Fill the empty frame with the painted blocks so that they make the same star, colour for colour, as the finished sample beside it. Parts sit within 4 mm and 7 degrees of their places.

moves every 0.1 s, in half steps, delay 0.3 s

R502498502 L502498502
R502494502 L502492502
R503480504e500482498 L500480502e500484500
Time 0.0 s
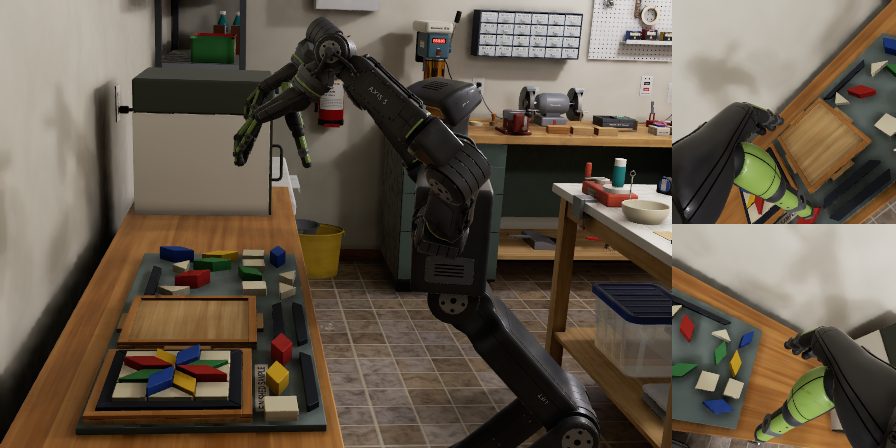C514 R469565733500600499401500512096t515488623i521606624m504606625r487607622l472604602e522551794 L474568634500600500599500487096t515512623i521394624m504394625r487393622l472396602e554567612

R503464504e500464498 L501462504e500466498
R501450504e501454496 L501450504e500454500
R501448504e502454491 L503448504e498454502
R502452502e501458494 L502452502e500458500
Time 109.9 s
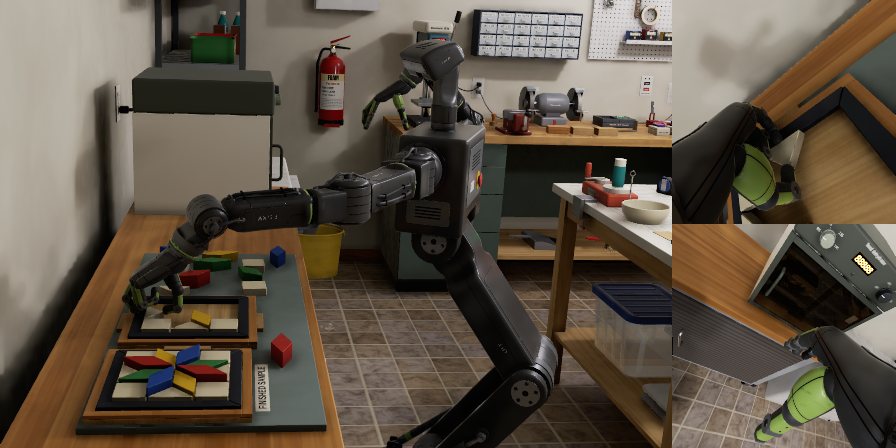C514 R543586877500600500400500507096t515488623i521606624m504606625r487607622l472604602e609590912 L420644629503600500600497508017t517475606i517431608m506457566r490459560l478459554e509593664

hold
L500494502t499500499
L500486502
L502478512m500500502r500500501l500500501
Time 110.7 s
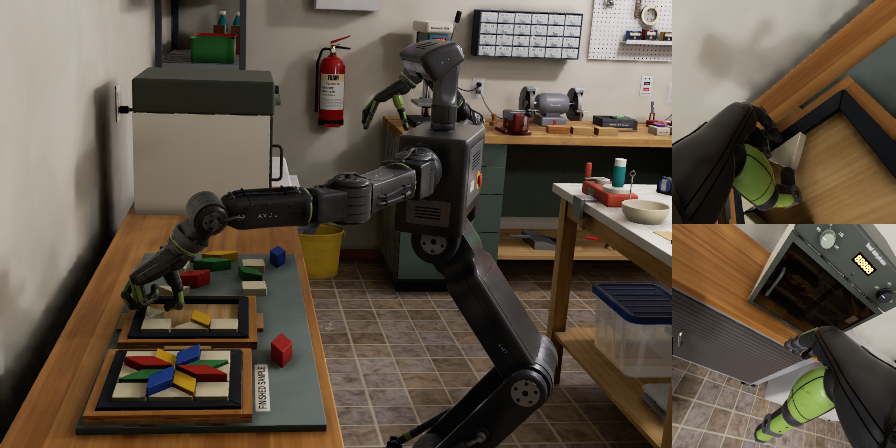C514 R543586877500600500400500507096t515488623i521606624m504606625r487607622l472604602e609590912 L420642630503600500600497508021t516478606i517428608m506457567r490459560l478459554e510593663

L520494608500460500500r500500502l500500502
L522498614502452502500m500500501r500500502
L521498612500448502500r500499502l501501502
L520498608500446502500r500499501
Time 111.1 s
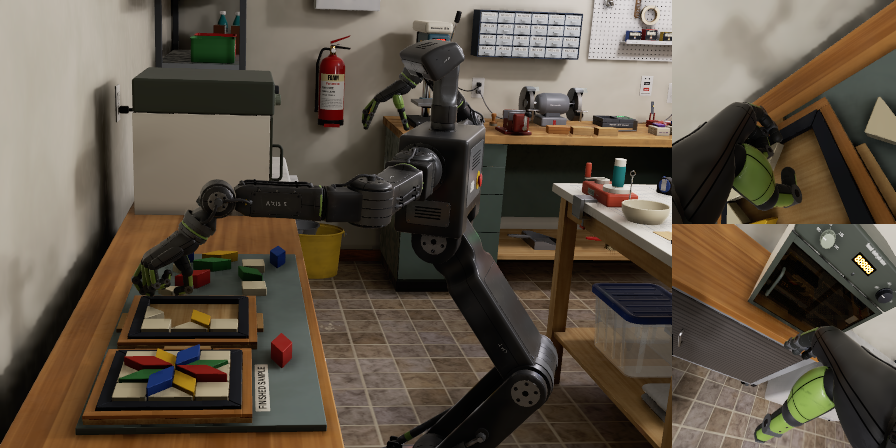C514 R543586877500600500400500507096t515488623i521606624m504606625r487607622l472604602e609590912 L423639644502600499597498523021t517478607i517428608m506457573r490460564l478460557e521593658

L518498607500444502500
L520498608500444500500
Re500500498 L519498610500444500500e426492536
L521500610500446500500e418486548
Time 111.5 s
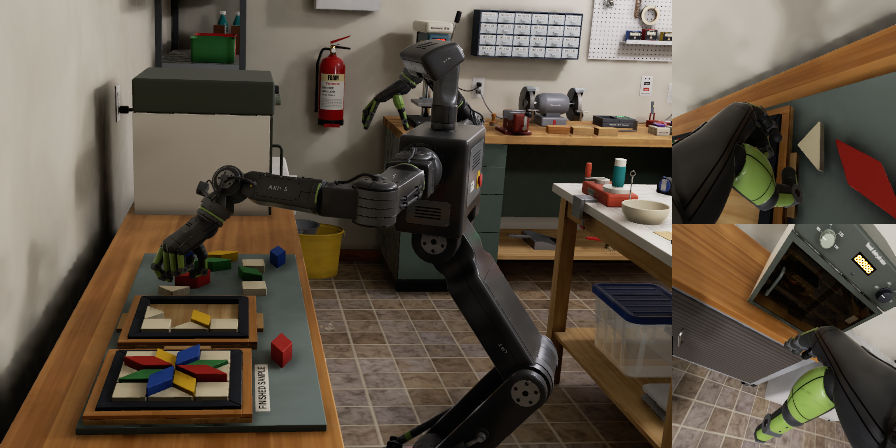C514 R543586877500600500400500507096t515488623i521606624m504606625r487607622l472604602e609589912 L427638668501600500583499556021t517478607i517428608m506457574r490460566l479460559e521593658

L521496612500448500500e416482556
L523502610502454498500
L519502602500462498500
L518508586500474498500
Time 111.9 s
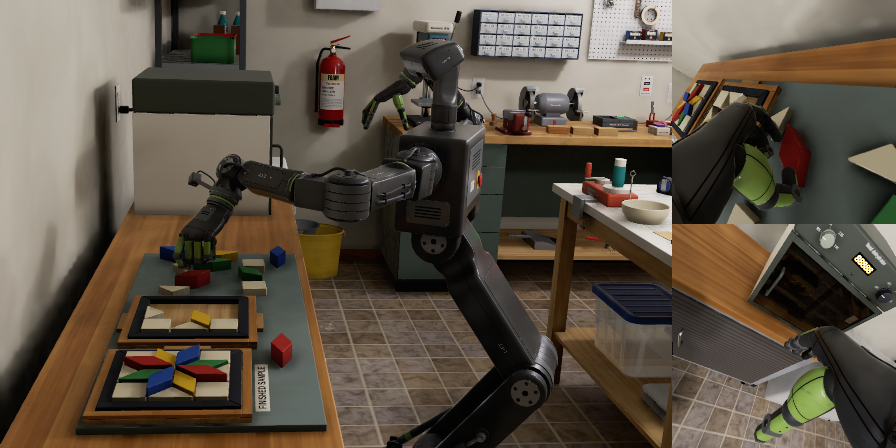C514 R543586877500600500400500507096t515488623i521606624m504606625r487607622l472604602e609589912 L431639687499600500557500582021t517478607i517428608m506457574r490460566l479461559e506591665

L513512561502484498500
L509512533502492498500e480494522
hold
hold
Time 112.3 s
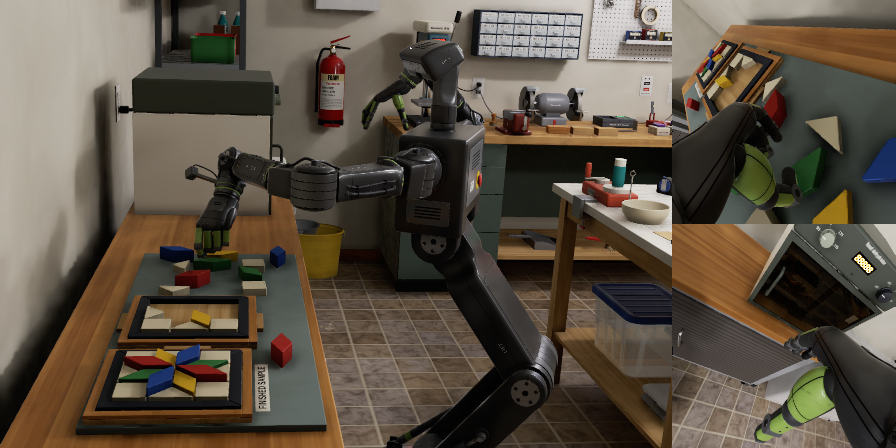C514 R543586878500600499400500507096t515488623i521606624m504606625r487607622l472604602e609590912 L436639712499600499528501596021t517478607i517428608m506457574r490460566l479461559e491590678

hold
hold
hold
L502498500
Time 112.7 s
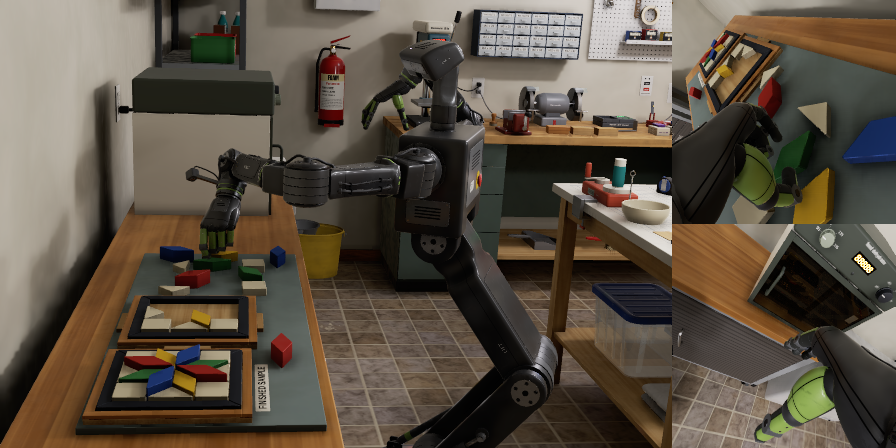C514 R543586877500600499400500507096t515488623i521606624m504606625r487607622l472604602e609590912 L437641716500600499524501597021t517478607i517428608m506457574r490460566l479461559e488589681

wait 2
L502508500
L500516500
L500518500
L500512500
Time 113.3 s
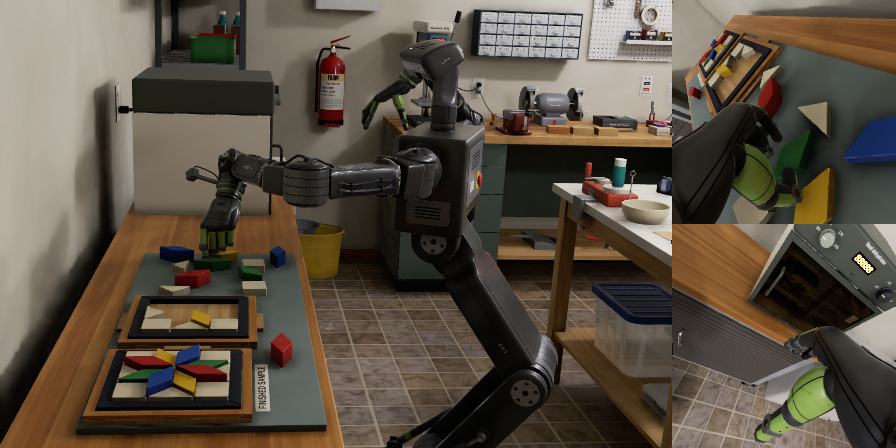C514 R543586877500600499400500507096t515488623i521606624m504606625r487607622l472604602e609590912 L437641716500600500524500597021t517478607i517428608m506457574r490460566l479461559e488589680

L502506500
hold
hold
hold
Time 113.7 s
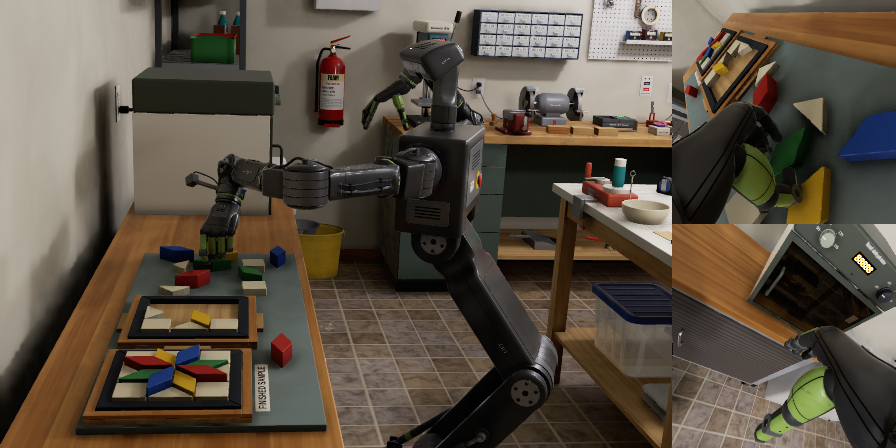C514 R543586877500600499400500507096t515488623i521606624m504606625r487607622l472604602e609590912 L436644716500600500524500597021t517478607i517428608m506457574r490460566l479461559e488590681

Lt500495500i500505500
L500504500500500500500
Li500505500
L502504498t500500499i500502499
L502502498t501498499i501503498m500500497r500500497l500500498
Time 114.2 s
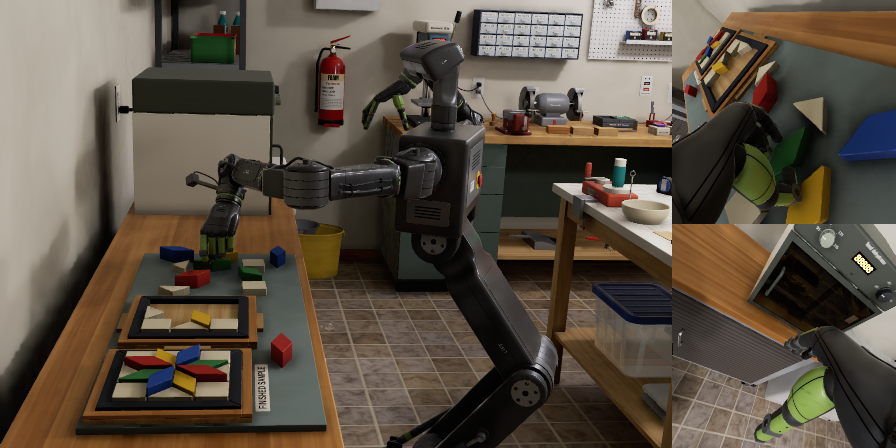C514 R543586878500600499400500507096t515488623i521606624m504606625r487607622l472604602e609590912 L437644716500600500524500597020t517477607i517429608m506457574r490460566l479461559e488590681

L502496498t500498499
L500482498t500497499i500503499m500500497r500500497l500500497
L500466492t500497499m500500497r500500497
L497452468500496500500m500500497r500500497l501499498
L496446440500494500500
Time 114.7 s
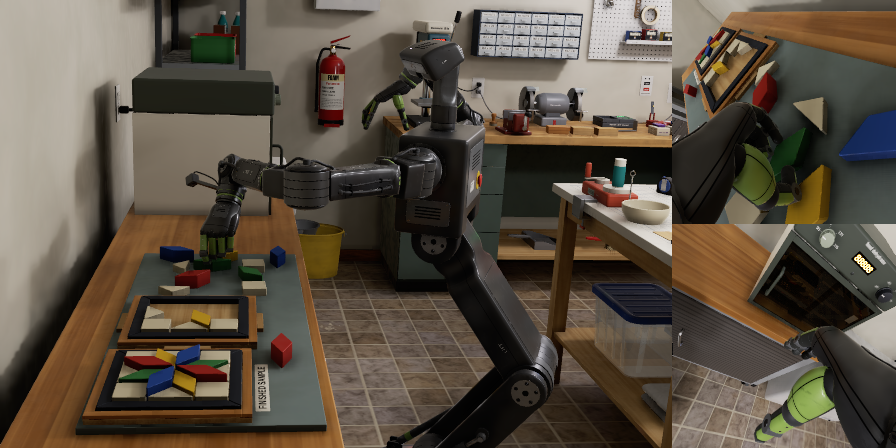C514 R543586877500600499400500507096t515488623i521606624m504606625r487607622l472604602e609590912 L437644716500600500524500597018t517476607i517431607m506457572r490460564l479460558e488590680

L493460407500490500500m500499498r500499498l500499498
L490480382500488500500
L488492372500486500500e550502457
L488496372498486500500e542500467
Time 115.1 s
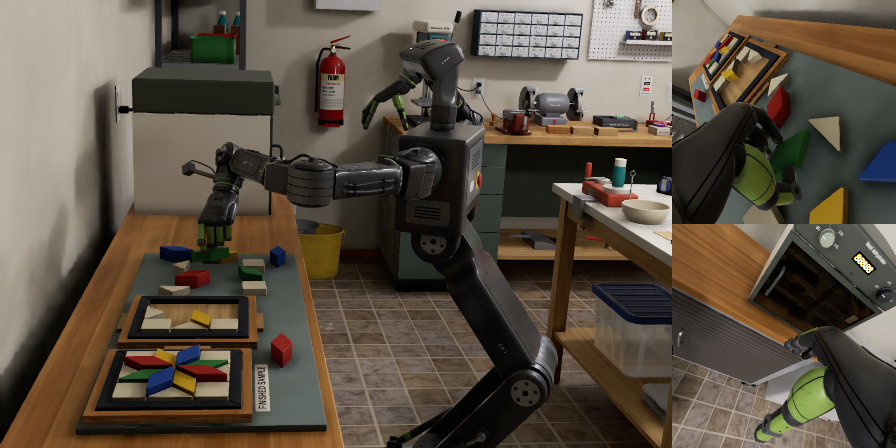C514 R543586878500600499400500507096t515488623i521606624m504606625r487607622l472604602e609590912 L436635710500600500522500598018t517476607i517431608m506457568r490460561l479460555e492588677

L488498374498486500500e534502475
L490498373498484500500
L490498373498484500500
L488498374498484502500
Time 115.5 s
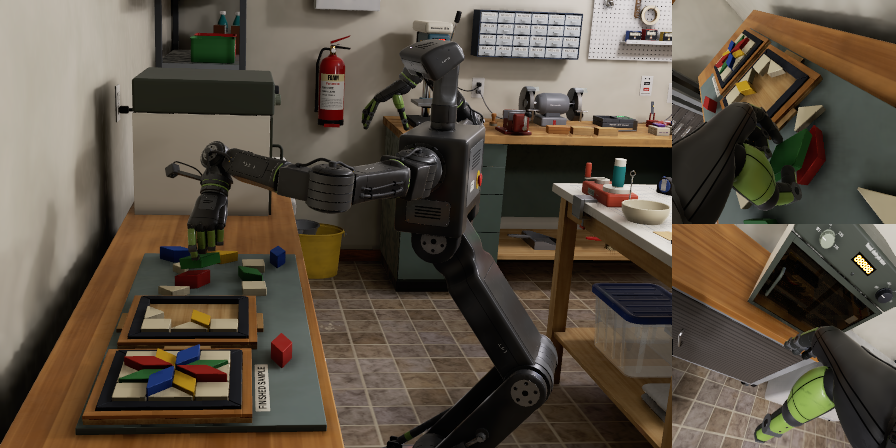C514 R543586877500600500400500507096t515488623i521606624m504606625r487607622l472604602e609589912 L433633683501600501512499599018t517476607i517431608m506456567r490459559l478459554e501589669

L486498374498486502500
L487498376499488504500
L490500390499490504500
L491502408497492507500
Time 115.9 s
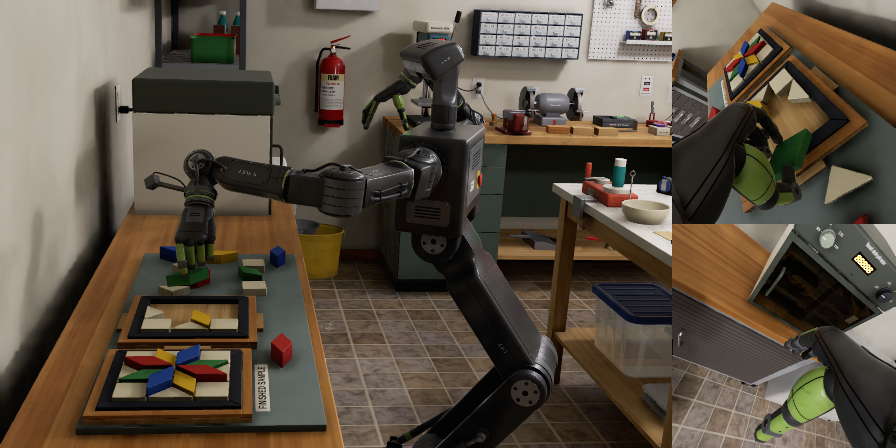C514 R543586877500600500400500507096t515488623i521606624m504606625r487607622l472604602e609590912 L431633656500600501501499600018t517476607i517431608m506456567r490459559l478459554e506590666

L493506436497496507500
L494508462497498505500
L497504484
L500500498498500502500
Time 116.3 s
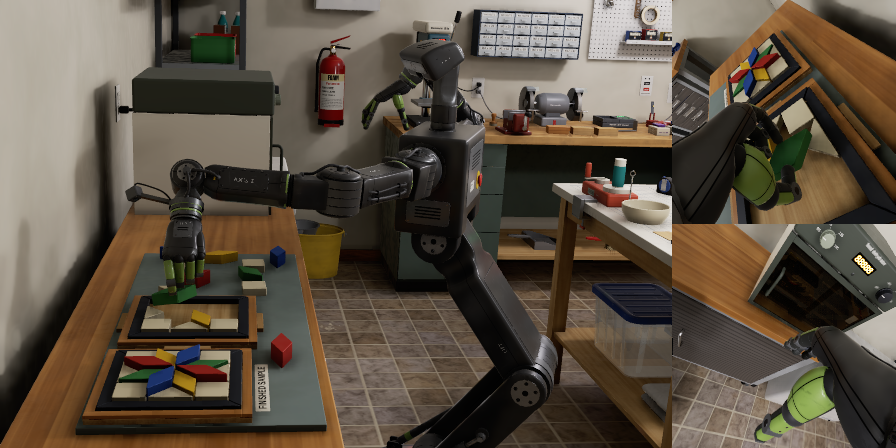C514 R543586877500600500400500507096t515488623i521606624m504606625r487607622l472604602e609590912 L429633634499600501493499600018t517476607i517431608m506456567r490459559l478459554e504590667

hold
L500496502
L500496502
hold
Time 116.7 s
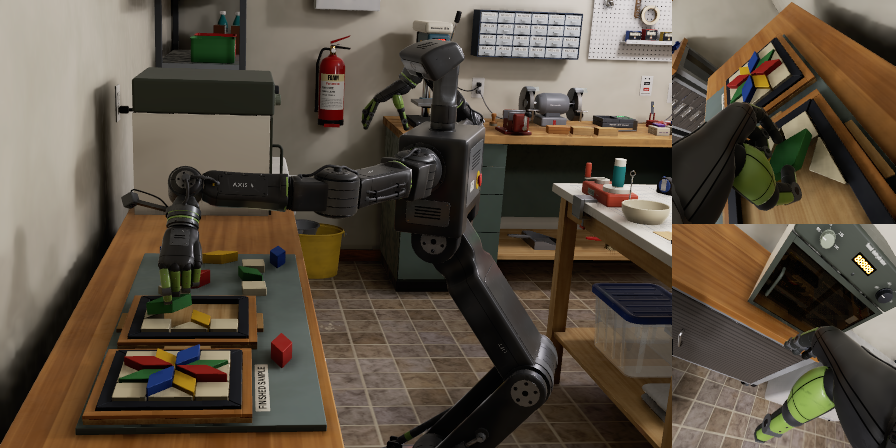C514 R543586877500600500400500507096t515488623i521606624m504606625r487607622l472604602e609590912 L428635626496600500492500600018t517476607i517431608m506456567r490459559l478459554e503590667

hold
L501496504
hold
hold
hold
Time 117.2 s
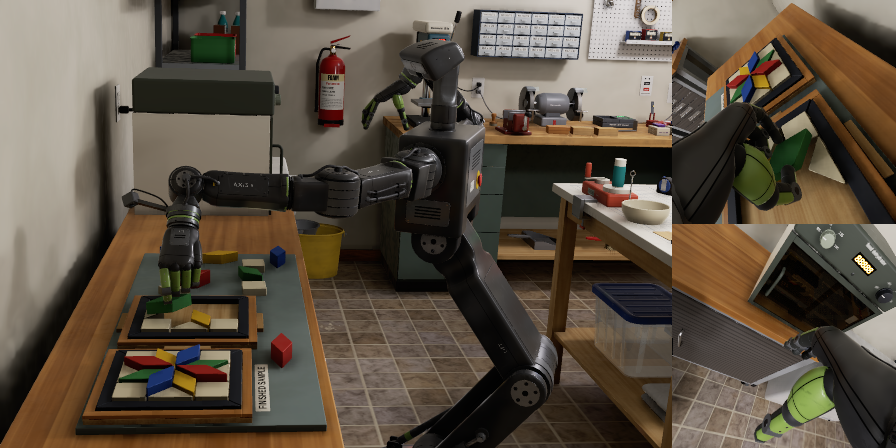C514 R543586877500600500400500507096t515488623i521606624m504606625r487607622l472604602e609590912 L428635626495600499492500600018t517476607i517431608m506456567r490459559l478459554e503590667

L503500504498502509500
L503502505497504517500
L505500503
L505500503499500504500
L500504502
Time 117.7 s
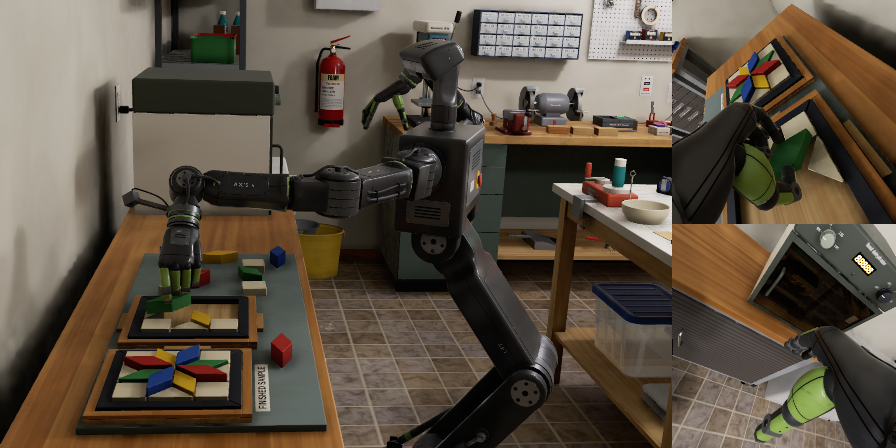C514 R543586877500600500400500507096t515488623i521606624m504606625r487607622l472604602e609589912 L427635626493600499492501600018t517476607i517431608m506456567r490459559l478459554e505591666

L500508502
L500510502
L502510502
L502510502
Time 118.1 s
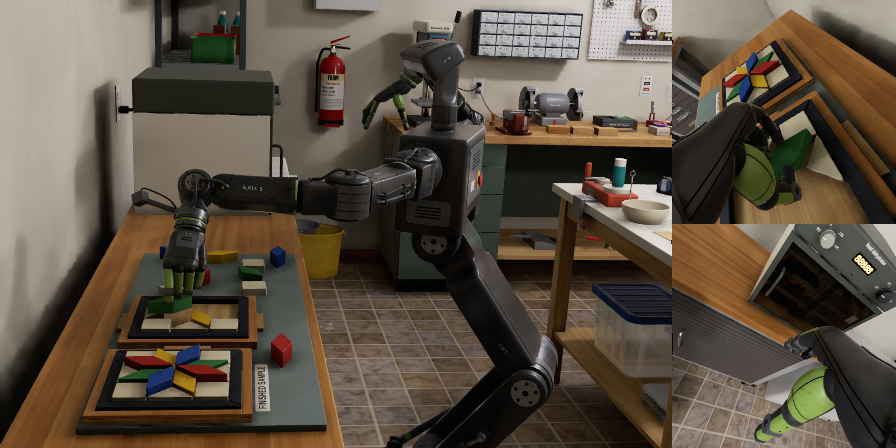C514 R543586877500600500400500507096t515488623i521606624m504606625r487607622l472604602e609589912 L428636627488599498493501600018t517476607i517431608m506456567r490459559l478459554e508591664

L500510502
L500512502
L500510502
L498506500
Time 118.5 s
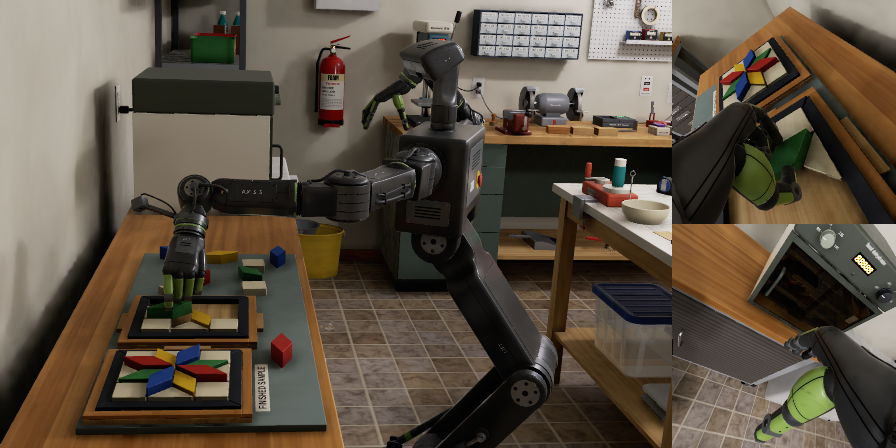C514 R543586877500600500400500507096t515488623i521606624m504606625r487607622l472604602e609590912 L428639627488599498493501600018t517476607i517431608m506456567r490459559l478459554e509592664

L496502499
L498502500
hold
hold
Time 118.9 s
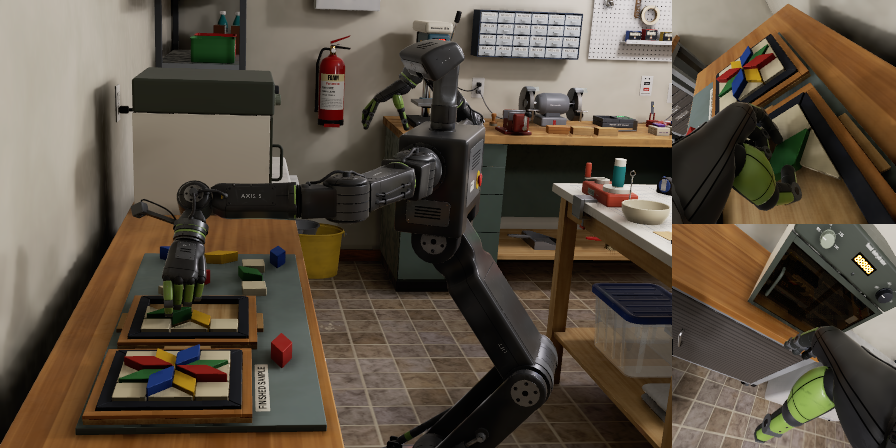C514 R543586877500600500400500507096t515488623i521606624m504606625r487607622l472604602e609590912 L428641626488599498493501600018t517476607i517431608m506456567r490459559l478459554e508592664

L500498502
hold
hold
Lt500499499i501502499
Lt501500500i500501500
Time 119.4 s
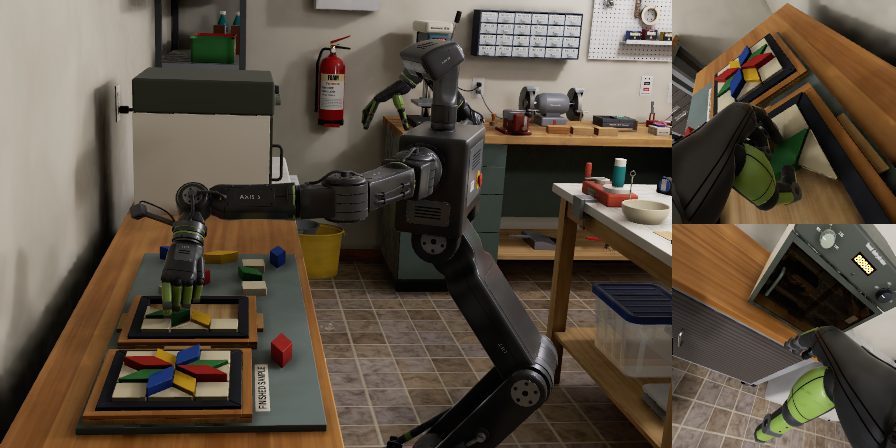C514 R543586877500600500400500507096t515488623i521606624m504606625r487607622l472604602e609590912 L427642626488599498493501600018t517476606i517431608m506456567r490459559l478459554e508592664

Lt500502500i500498500
Lt499503500i499497500
Lt499502500
Lm500501503r500500502l500500502
L502494500m500501505r500501505l500500503
L502488500m500500505
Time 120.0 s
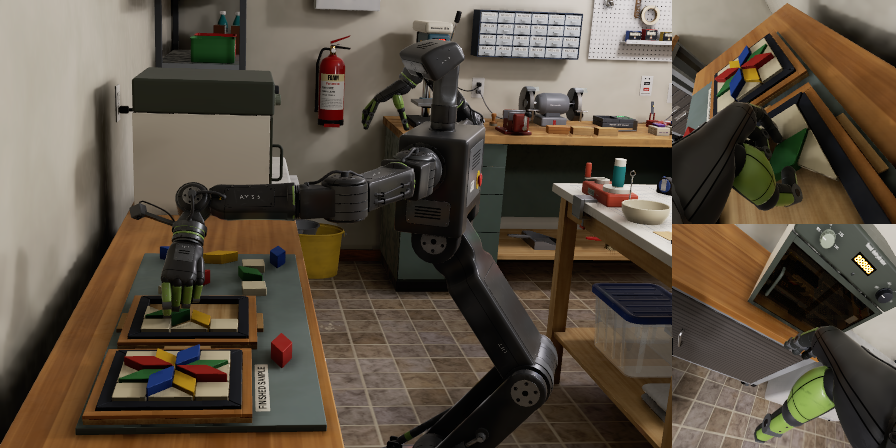C514 R543586877500600500400500507096t515488623i521606624m504606625r487607622l472604602e609590912 L427642626488599498493501600021t517478606i517429608m506456567r490459559l478459554e508592664

L500482510500502500500m500500504r500501503
L499480525500506500500r500500502l500500502
L497480546500514500500
L494486569500526498500l501502502
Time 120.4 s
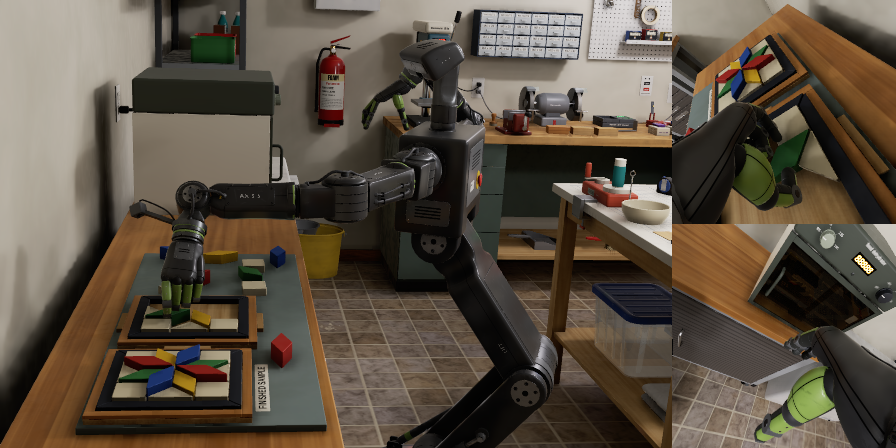C514 R543586877500600500400500507096t515488623i521606624m504606625r487607622l472604602e609590912 L427641626488599498493501600022t517478606i517428608m506456572r490460564l478459557e508592664

L493490587499538496500
L493494595501548496500l500501501
L492498598501554496500
L491498596499558496500
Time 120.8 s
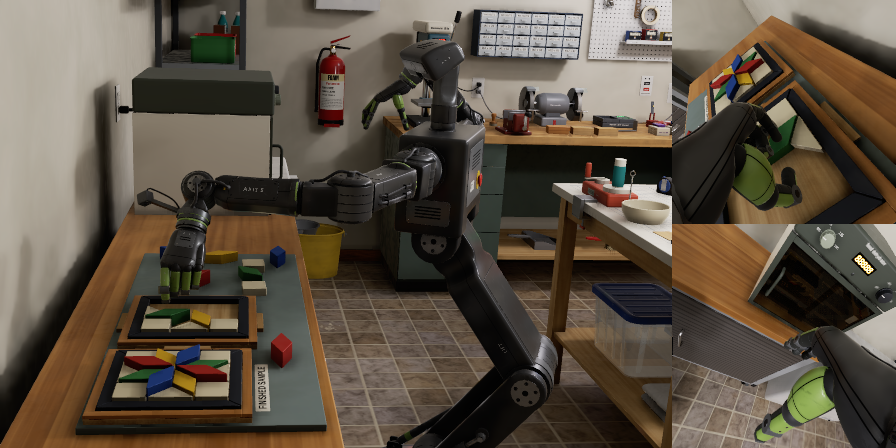C514 R543586877500600500400500507096t515488623i521606624m504606625r487607622l472604602e609589912 L426638638488599499508502600021t517478606i517428608m506457574r490460566l479460559e510592663

L490498592499560496500
L492498589499560494500
L492498589499560494500
L492498589499562496500
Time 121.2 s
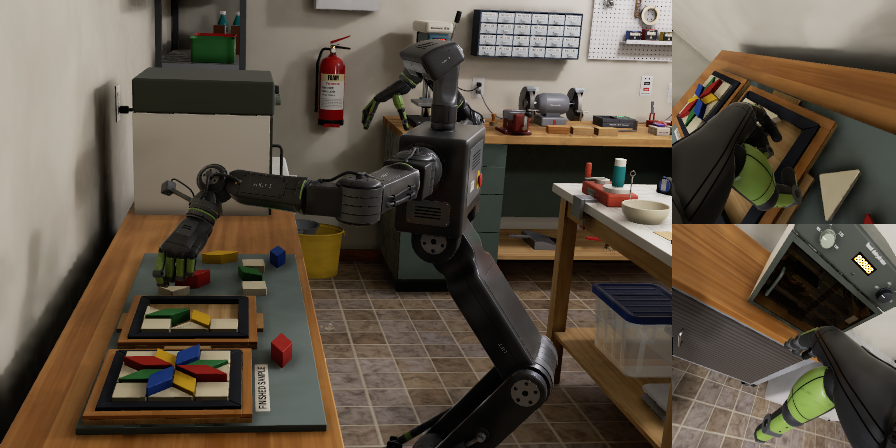C514 R543586877500600500400500507096t515488623i521606624m504606625r487607622l472604602e609589912 L424638658492600503547502588021t517478606i517428608m506457574r490460566l478461560e514592661

L490498590497562496500
L490498592497560496500
L491500596498558498500
Re500502500 L492500598498556498500e478490511
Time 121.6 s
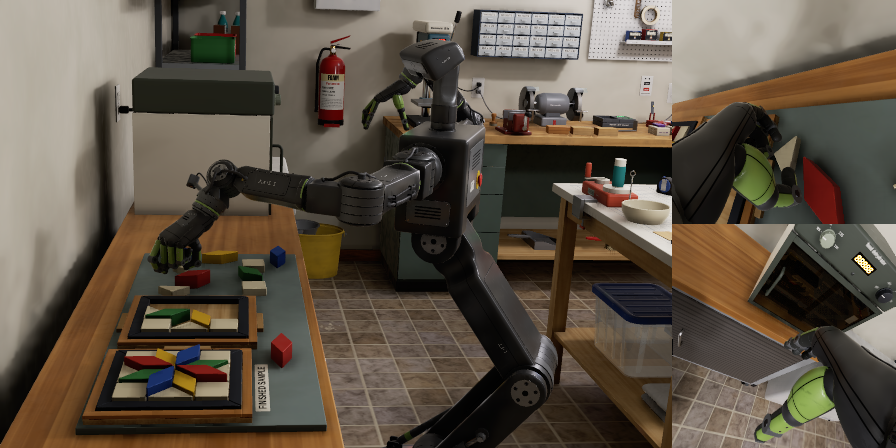C514 R543586877500600500400500507096t515488623i521606624m504606625r487607622l472604602e609589912 L422638675497600503578501563021t517478606i517428608m506457574r490460566l478461560e515592661

L493504593498548498500
L492506588498540500500
L496518568498528498500
L499522543500516500500
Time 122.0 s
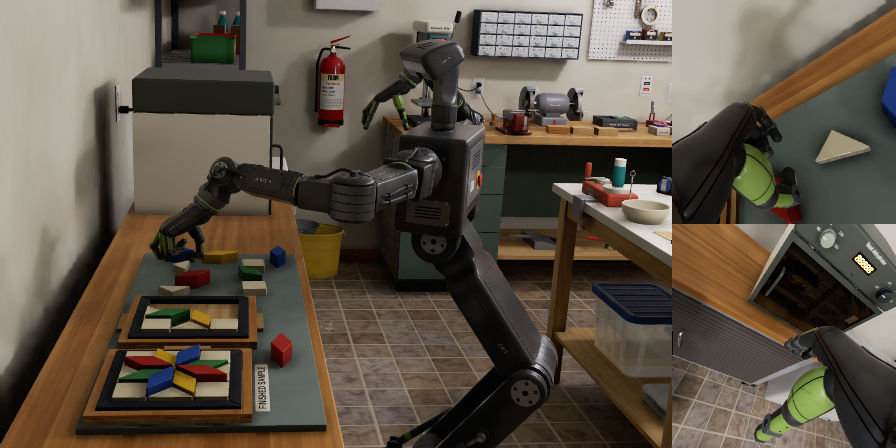C514 R543586877500600500400500507096t515488623i521606624m504606625r487607622l472604602e609590912 L420638698500600501598500519021t517478606i517428608m506457574r490460566l478461560e511592662

L500518520500508500500
L501508506
hold
hold
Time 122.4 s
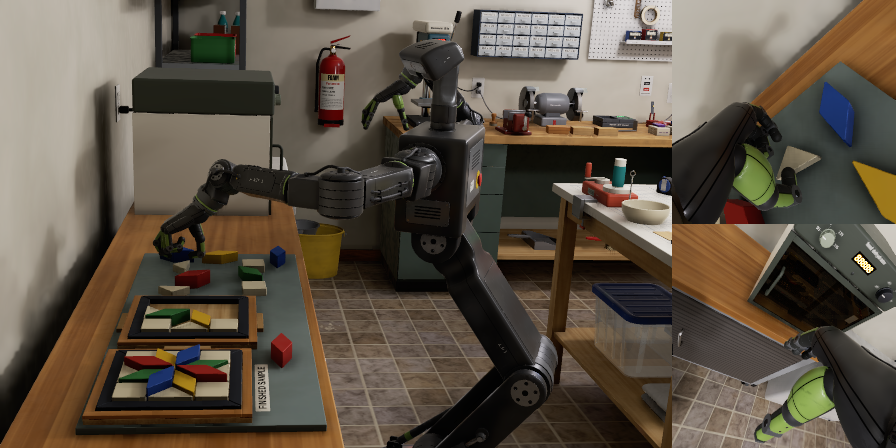C514 R543586877500600499400500507096t515488623i521606624m504606625r487607622l472604602e609590912 L419642711500600500600500501021t517478606i517428608m506457574r490460566l478461560e506591666

hold
hold
L500498498
L502498498
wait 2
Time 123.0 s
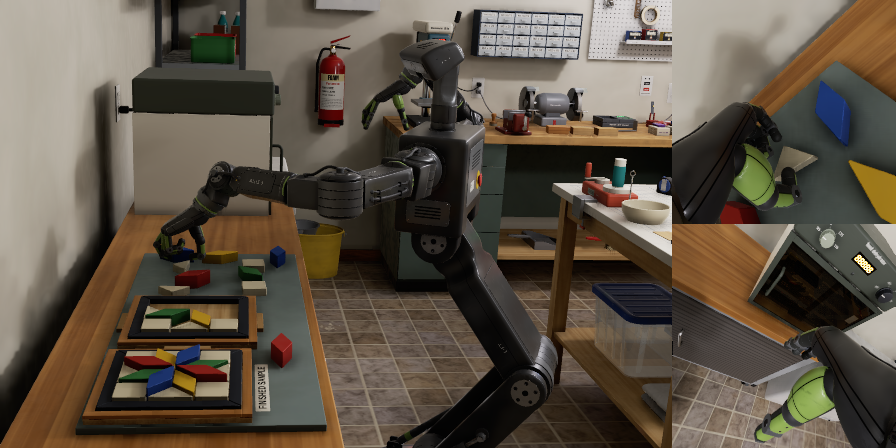C514 R543586877500600499400500507096t515488623i521606624m504606625r487607622l472604602e609590912 L419642711500600500600500500021t517478606i517428608m506457574r490460566l478461560e505591666

hold
L500510498
L500520498
L500520500
L500514500
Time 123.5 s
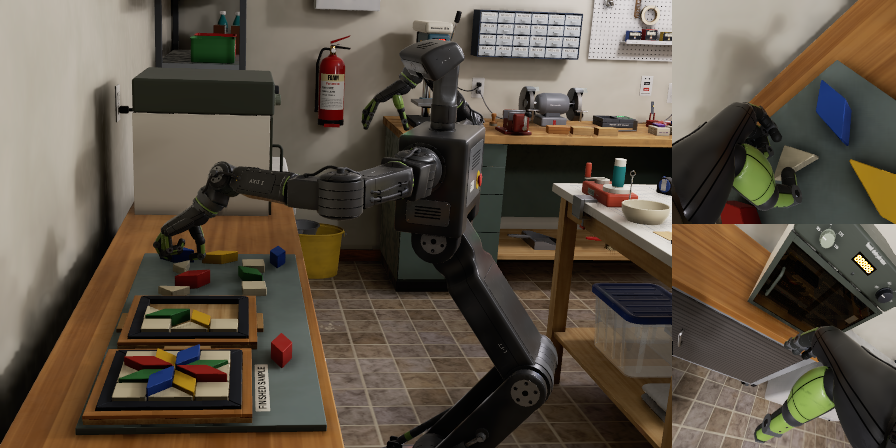C514 R543586877500600500400500507096t515488623i521606624m504606625r487607622l472604602e609590912 L419643711500600500600500500021t517478606i517428608m506457574r490460566l478461560e505591666

L500508500
hold
hold
hold
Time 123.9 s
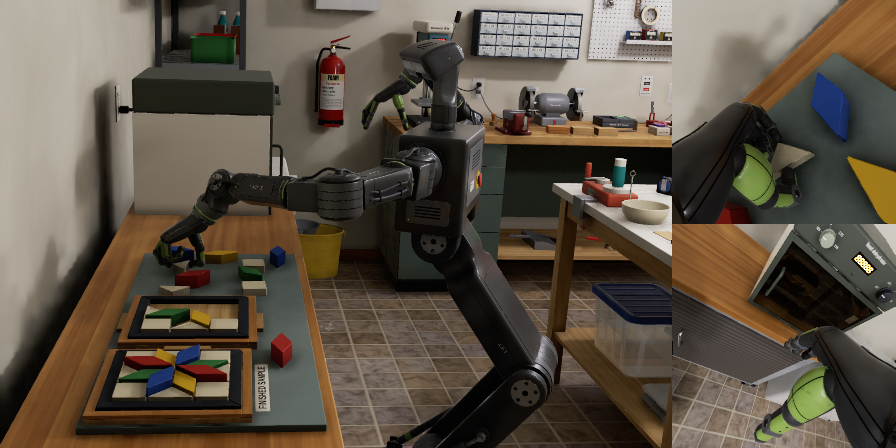C514 R543586877500600500400500507096t515488623i521606624m504606625r487607622l472604602e609590912 L419647710500600500600500501021t517478606i517428608m506457574r490460566l478461560e505592666

Lt501495500i501505500
L502494500
Li501505500
Lt500500499i500501499
L500496500t499498499i500503498m500500497r500499498l501500498
L500490500r500500497
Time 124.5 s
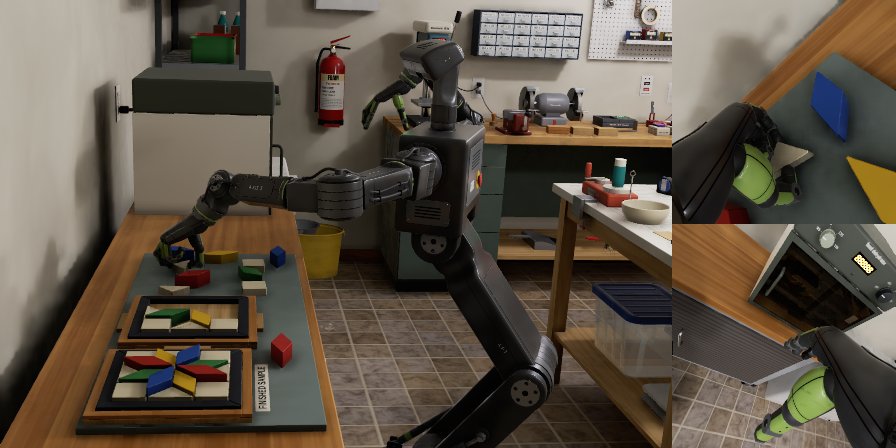C514 R543586877500600499400500507096t515488623i521606624m504606625r487607622l472604602e609590912 L419647710500600500600500500018t517476607i517430608m506457574r490460566l478461560e505592666

L502478498t500496499i500504499m500500497l501500497
L506466491500498500500i501504499m500500497r499500497
L521458461t501496499m500500497l500500498
L534456428500498500500m500500497r500500497l500500498
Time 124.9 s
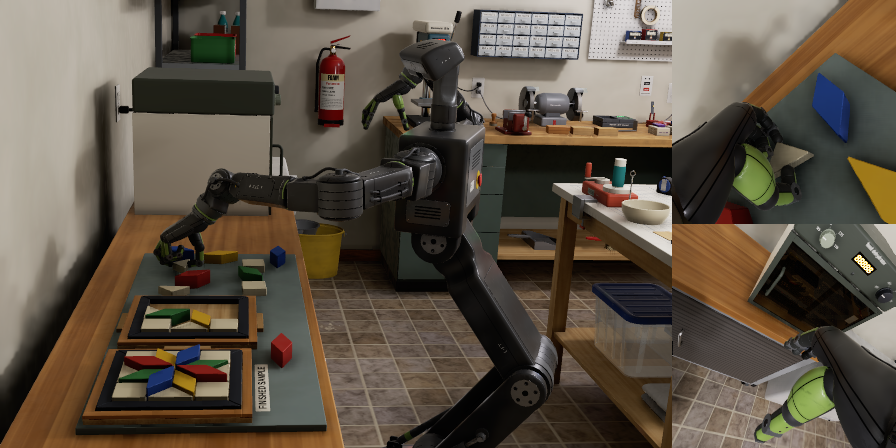C514 R543586877500600499400500507096t515488623i521606624m504606625r487607622l472604602e609590912 L419646710500600500600500500017t517476606i517431607m506457572r491459564l479461558e505592666

L546468399
L555484380502496500500m500500497r500499497l500499498
L558496376
L558498374500496500500
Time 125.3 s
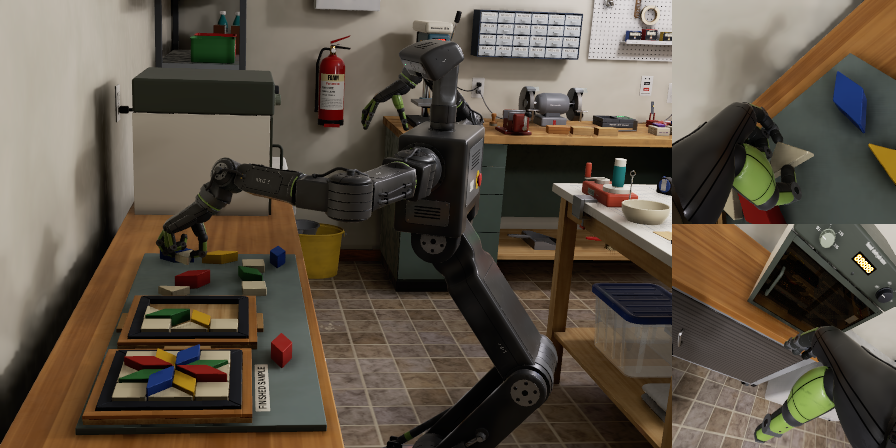C514 R543586878500600499400500507096t515488623i521606624m504606625r487607622l472604602e609590912 L422638702500600500600500502017t517476606i517431608m506457568r490460561l479461555e512592662

L556498376498496500500m500499499r500499499l500499499e580518483
L556498376500496498500e571522489
L556500376500496498500e560518494
L555500378e555512497
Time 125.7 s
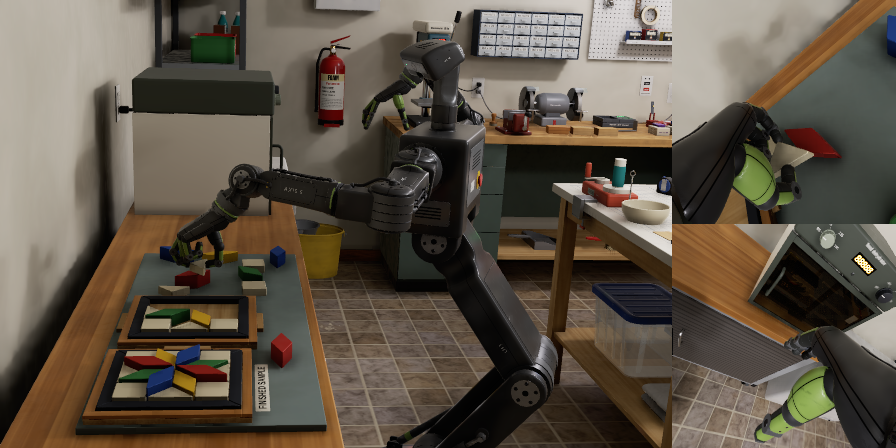C514 R543586877500600500400500507096t515488623i521606624m504606625r487607622l472604602e609590912 L434636676500600501600500504017t517476606i517431608m506457565r490459558l478460553e531594655

L549500390498496500500e543512499
L544502405e529512500
L531506432
L518508459
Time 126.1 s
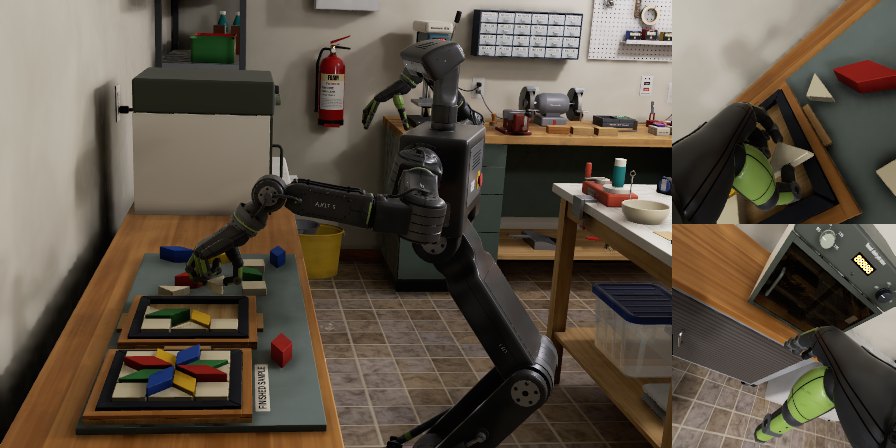C514 R543586877500600500400500507096t515488623i521606624m504606625r487607622l472604602e609590912 L447636649500600500600500507017t517476606i517431608m506456564r490458558l478459553e545598653

L507506482
hold
hold
hold
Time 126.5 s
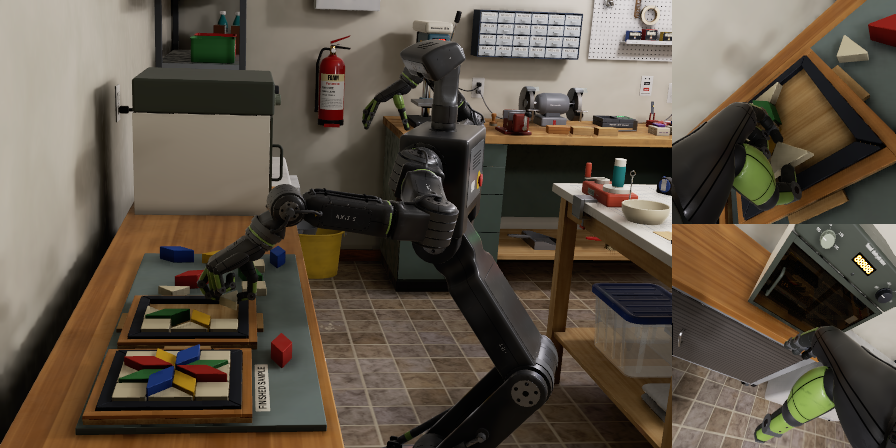C514 R543586877500600500400500507096t515488623i521606624m504606625r487607622l472604602e609590912 L454638633500600500600500508017t517476606i517431608m506456564r490458558l478459553e549600654

hold
hold
L497498505
hold
